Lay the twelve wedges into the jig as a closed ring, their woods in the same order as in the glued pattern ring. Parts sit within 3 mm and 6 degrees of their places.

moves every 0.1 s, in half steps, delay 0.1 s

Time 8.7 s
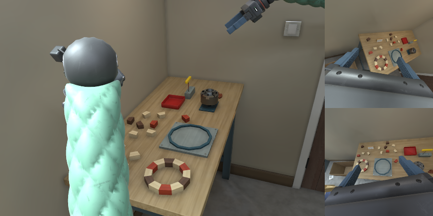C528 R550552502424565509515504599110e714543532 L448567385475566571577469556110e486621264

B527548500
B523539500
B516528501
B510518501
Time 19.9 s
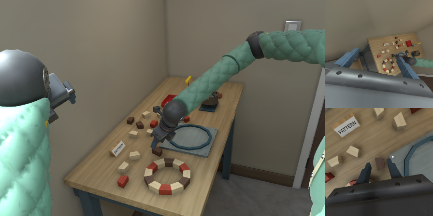C528 R484665478464588530564500577046e602575530 L432566376475566571577469556110e468621253

hold
hold
hold
R501514502
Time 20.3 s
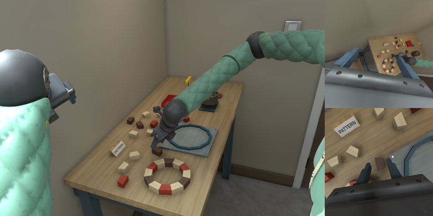C528 R484665478464588530563500577046e602575530 L432566376475566571577469556110e468621253

R499532503
R501538502
R502528499500500500460e486512493
R502516499500500500460
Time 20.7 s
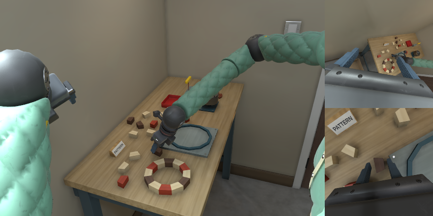C528 R484672478464588530564500577046e601578529 L432566376475566571577469556110e468621253

R500506500500500500460
R503500501500500500462
hold
hold
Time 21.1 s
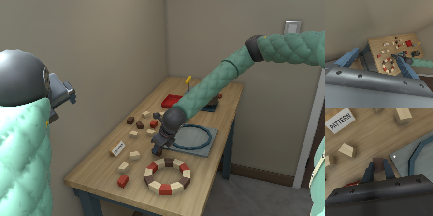C528 R484673478464588530564500577027e601578529 L432566376475566571577469556110e468621253

R502498499
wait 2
R502486499
R505472502
R519452511500504500500
R540440523500510500500
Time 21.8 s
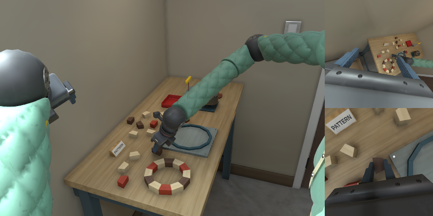C528 R485670479464588530564500577027e603576530 L432567376475566571577469556110e468621253

R566442537500518500500e558470519
R589454551500524500500e576472519
R588476553500524500500e573482514
R574498544500520500500e559496507
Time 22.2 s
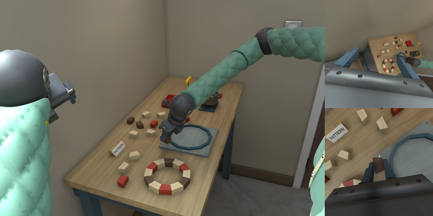C528 R499659487468588534573500568027e619570534 L432566376475566571577469556110e468621253

R550514530502514499500e532506502
R524520513e506508499
R508512503500502500500
hold
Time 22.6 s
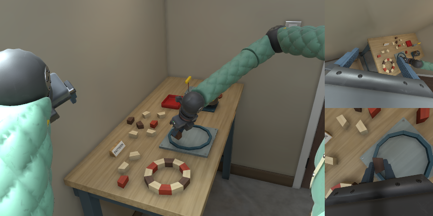C528 R507662493471588537579500562027e624571534 L432566376475566571577469556110e468621253

hold
hold
hold
R502508499
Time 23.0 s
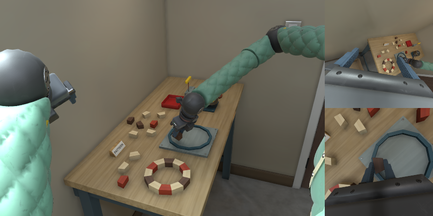C528 R507662493471588537579500562027e625571534 L432566376475566571577469556110e468621253

R502520499
R501528497
R501528497
R500522496
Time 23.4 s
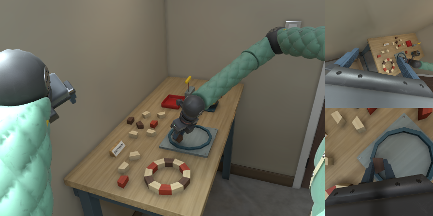C528 R507668493471588537579500562027e624573534 L432566376475566571577469556110e468621253

R500514496500500500519
hold
R499500498
hold
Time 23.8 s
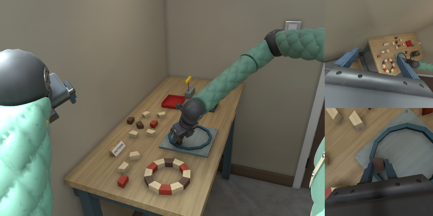C528 R507670492471588537579500562046e623575533 L432566376475566571577469556110e468621253

R502498499
hold
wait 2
R502486499
R497474499
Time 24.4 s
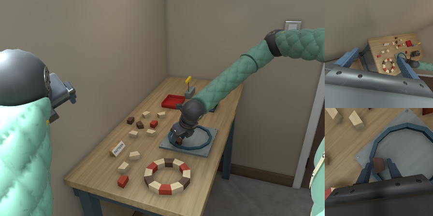C528 R507669492471588537579500562046e623574533 L432566376475566571577469556110e468621253

R485456505501496502500e487484502
R466446512504490503500e479474503
R439450525504484503500e467480500
R416464533504480505500e454486497
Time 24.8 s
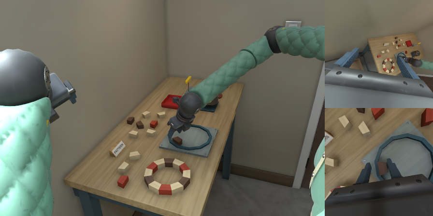C528 R500661495468587536575500566046e621570534 L432566376475566571577469556110e468621253

R402474540505478506500e445488495
R401482538507476505500
R401490538505476506500
R401496538505476506500e437504488
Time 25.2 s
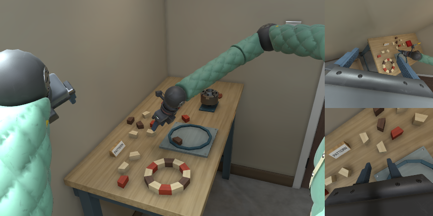C528 R479657503459585533563500578046e611568533 L432567376475566571577469556110e468621253

R405502537505476506500e436504486
R405508537503476507500e435506485
R416518533503478507500
R432526528503482507500
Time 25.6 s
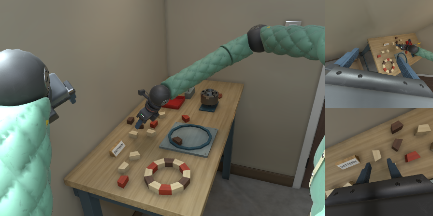C528 R460660511450582528549500587046e601568530 L432566376475566571577469556110e468621253

R459528515
R482522509501496502500
R496512502
hold
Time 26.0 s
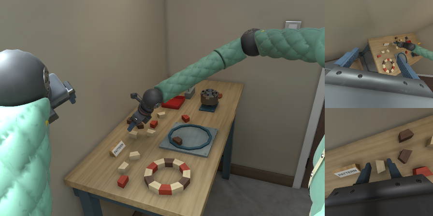C528 R453665514448581526545500589046e596572529 L432566376475566571577469556110e468621253

hold
hold
R504516498
R505534497e480520490
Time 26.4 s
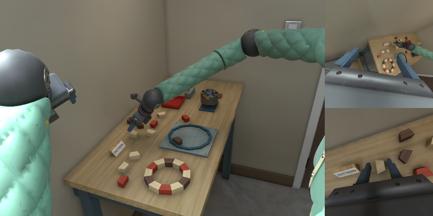C528 R454666513448581526545500589046e596572529 L432566376475566571577469556110e468621253

R505538497500502500500e481524489
R504526498501502502460e482518491
R504518498500500500460
R504506498500500500460
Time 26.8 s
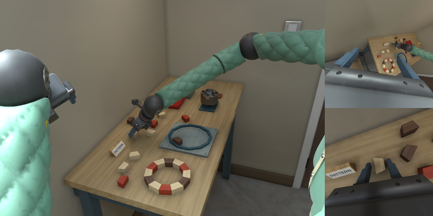C528 R454673513448581527545500589027e595575528 L432567376475566571577469556110e468621253

R502498499500500500473
hold
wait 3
R502486499
R506474499500502500500
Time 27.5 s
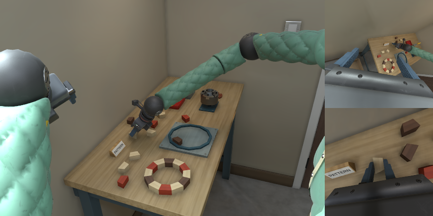C528 R454673513448581527545500589027e595575528 L432566376475566571577469556110e468621253

R521456497500510500500
R540450492500520500500
R558450488500532500500
R568460485500538500500e518498505
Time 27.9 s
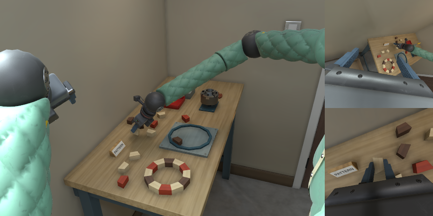C528 R459664512450581532554500584027e601573530 L432566376475566571577469556110e468621253

R575470484500542500500e515498504
R572476483500540500500e512500503
R576482483500542500500
R576484483502542499500
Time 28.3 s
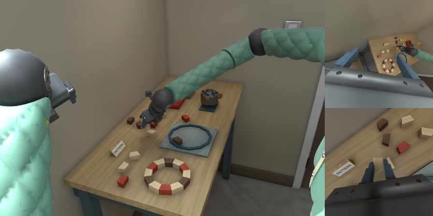C528 R476658509463581546578501563027e607572531 L432566376475566571577469556110e468621253

R578490483502542499500
R576492483500542500500e504512498
R578498483500542500500e504512498
R575502482499542498500e501514497
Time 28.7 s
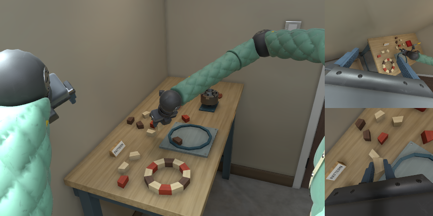C528 R490657506476581554591501540027e611574532 L432566376475566571577469556110e468621253

R568510481499536498500
R557516484500532500500
R540522490500522500500
R522522494
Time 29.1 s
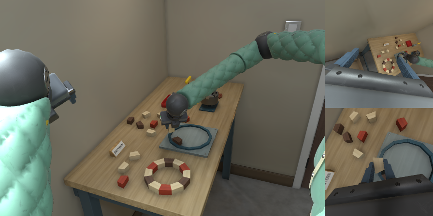C528 R503660502490581558599500517027e613578531 L432566376475566571577469556110e468621253

R508512498500504500500
hold
R502498499
hold
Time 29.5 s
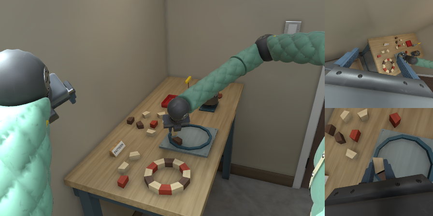C528 R504662502492581558599500514027e613579531 L432566376475566571577469556110e468621253

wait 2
R502508499
R501518497
R502526495
R499528494
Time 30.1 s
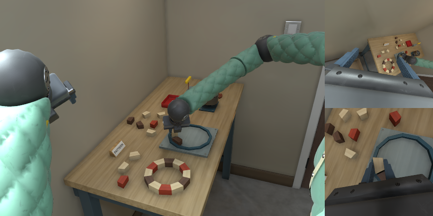C528 R504665502492581558599500514027e612581530 L432566376475566571577469556110e468621253

R500522496
R500514496500500500519
R501504497
R500500500
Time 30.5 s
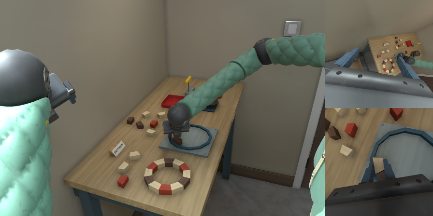C528 R504670501492581558599500514027e611583530 L432566376475566571577469556110e468621253

hold
hold
hold
R502498499
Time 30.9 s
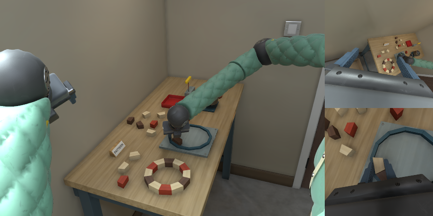C528 R504670501492581558599500514046e611583530 L432566376475566571577469556110e468621253

hold
hold
hold
R502486499e487492500
R504472503
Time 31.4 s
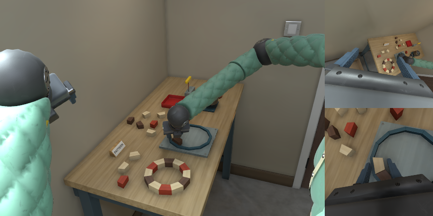C528 R504669501492581558599500514046e611582530 L432566376475566571577469556110e468621253

R507454519499496498500
R515446537497492499500
R526448568496488500500
R538462593493484499500e581458517
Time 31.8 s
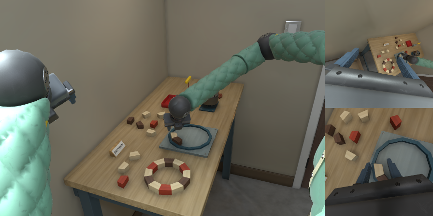C528 R506660508489582556598500519046e619575533 L432566376475566571577469556110e468621253

R541476609492482497500e587458514
R541488609492480497500e579464509
R540500607492480497500
R538510604493480499500
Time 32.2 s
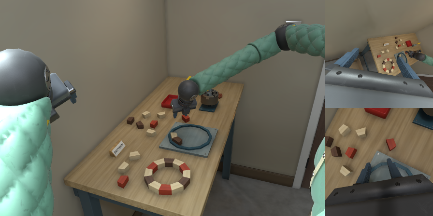C528 R514657531484585550595499532046e638567535 L432566376475566571577469556110e468621253

R534520590493482499500
R529528575495486498500
R518528542497492499500
R509524520
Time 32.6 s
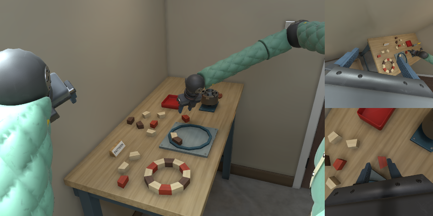C528 R520663547480587544591500541046e648566534 L432566376475566571577469556110e468621253

R504512503500498500500
hold
R501496497
hold
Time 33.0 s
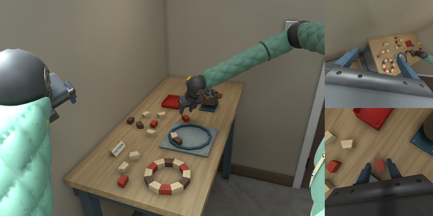C528 R520665548480588544591500542046e648567534 L432566376475566571577469556110e468621253

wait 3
R500496496
Re481496502
hold
R499494498
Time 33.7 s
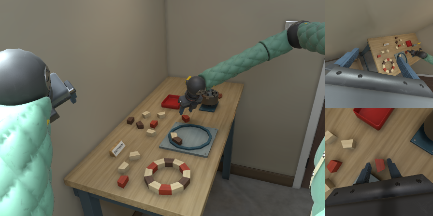C528 R520665547480587544591500542046e647566535 L432566376475566571577469556110e468621253

hold
R501506497
R502524495
R502534495
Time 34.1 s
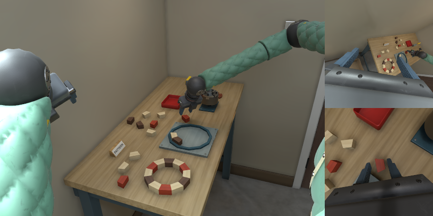C528 R520667547480587544591500542046e647567534 L432566376475566571577469556110e468621253

R502532495
R503520496500500500460
R501508497500500500460
R501500497500500500460
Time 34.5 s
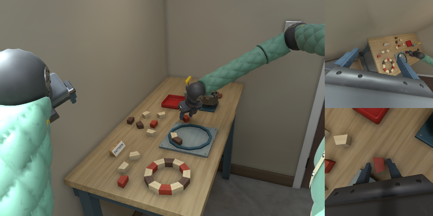C528 R520673547480588544591500542031e645569534 L432566376475566571577469556110e468621253

R501498497501500502460
R501498497501500502490
R501498497500500500490
R501498497500500500490
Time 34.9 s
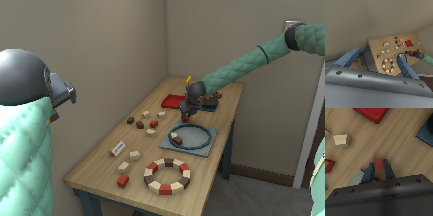C528 R520673547480587544591500542027e645569534 L432566376475566571577469556110e468621253

hold
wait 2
R501486497
R500472496
R494454483500510500500
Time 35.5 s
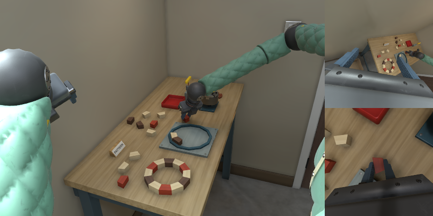C528 R520671547479587544591500542027e646569534 L432566376475566571577469556110e468621253

R488444466502522499500
R480446450502532499500
R476456441499538498500e430506502
R474468437499540498500e423508501
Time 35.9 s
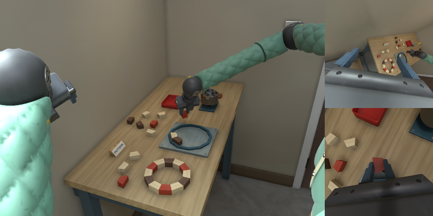C528 R517661538489587547597500523027e639568535 L432566376475566571577469556110e468621253

R474474437500542500500e417514498
R478482435500542500500
R477484433500542500500
R477490433500540500500
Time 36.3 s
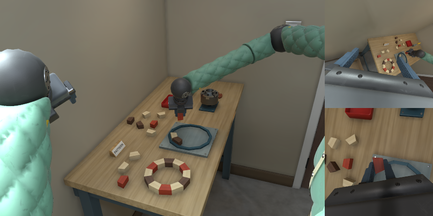C528 R511657523505588548599500489027e626571534 L432566376475566571577469556110e468621253

R475498434500540500500
R480508443502536499500
R483516450502532499500
R489520468500520500500e449522487
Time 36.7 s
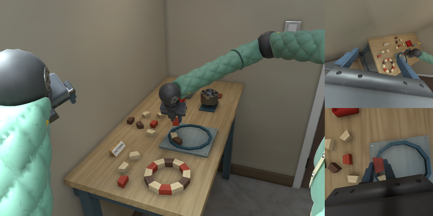C528 R506660512517587546594500465027e612577531 L432567376475566571577469556110e468621253

R495520480498510501500
R501512493
R502504499500502500500
R503498501
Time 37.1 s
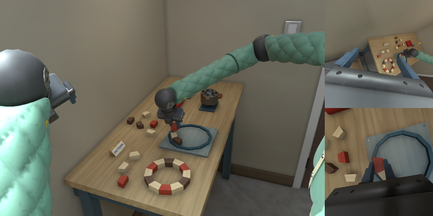C528 R506662511518587545593500463027e610579530 L432566376475566571577469556110e468621253

hold
hold
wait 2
R503498501
hold
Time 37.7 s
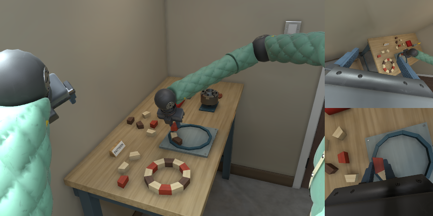C528 R506663511518587545593500463027e609579530 L432566376475566571577469556110e468621253

hold
hold
R502508499
R502518499
R501526497
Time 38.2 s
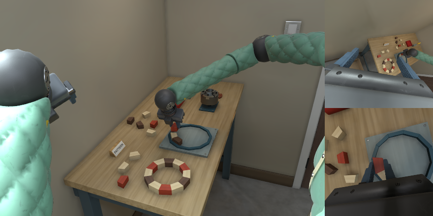C528 R506665511518587545593500462027e609580530 L432566376475566571577469556110e468621253

R498526496
R498522496
R499514498500500500519
R499506498
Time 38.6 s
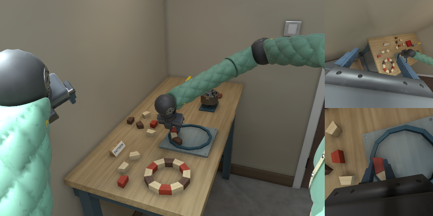C528 R505670511519587545593500462027e608582529 L432566376475566571577469556110e468621253

hold
hold
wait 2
R502486499
R502476499500498500500
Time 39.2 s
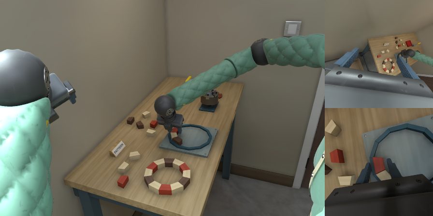C528 R505670511519587545593500462046e608582529 L432566376475566571577469556110e468621253

R499462507500492500500
R496458515502482499500
R492462524503472501500
R491472528503464501500e511472508
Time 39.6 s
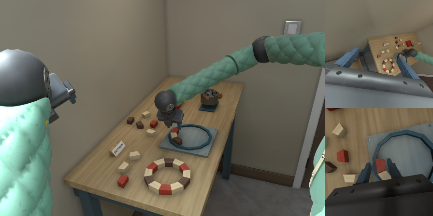C528 R504663513515587547596500471046e611578531 L432566376475566571577469556110e468621253

R490480534502460499500
R488482535502458499500
R489488532503460501500
R489488532503460501500
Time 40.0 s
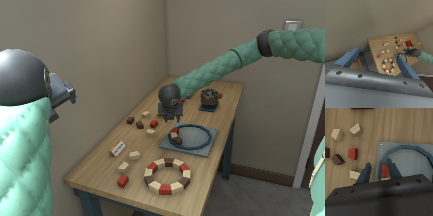C528 R502660520501586550600499499046e616573533 L432566376475566571577469556110e468621253

R490488529503460501500
R488490530503460501500
R488492530503460501500
R490494529503460501500e520486504
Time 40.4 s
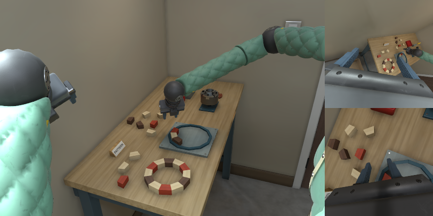C528 R499658526486585550596500527046e623570534 L432566376475566571577469556110e468621253

R489494528503458501500e520484504
R487492528504460503500e517488503
R489494528502460504500
R489494528501460502500
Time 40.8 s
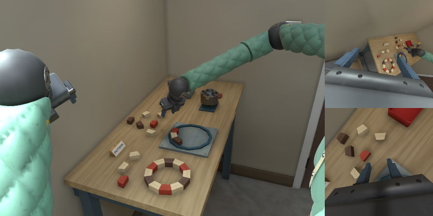C528 R496657533471584546584500554046e629567535 L432566376475566571577469556110e468621253

R490494529501458502500
R489496528502458504500
R491496527502460504500
R489496528502460504500e501486502
